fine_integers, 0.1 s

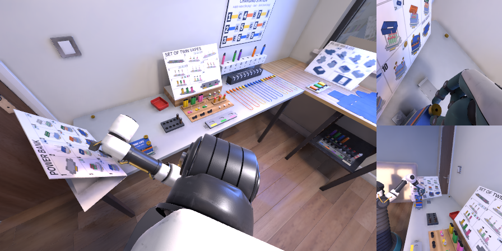R 434 -316 104, 0 -1 -100, 91 -41 1, 6, tips 11 31 125, 21 60 125, 6 44 69, -10 42 61, -22 41 56. Base. Head -69 47. Camera 37 -78 647, 22 -63 -74, -93 -36 3
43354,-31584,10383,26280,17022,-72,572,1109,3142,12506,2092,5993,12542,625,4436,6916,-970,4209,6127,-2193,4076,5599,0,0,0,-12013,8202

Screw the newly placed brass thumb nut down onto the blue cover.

43321,-31587,10381,26287,17012,-73,0,2050,4728,11968,1796,4538,11993,624,4429,6874,-971,4206,6128,-2159,4079,5569,-2,2,0,-12007,8202
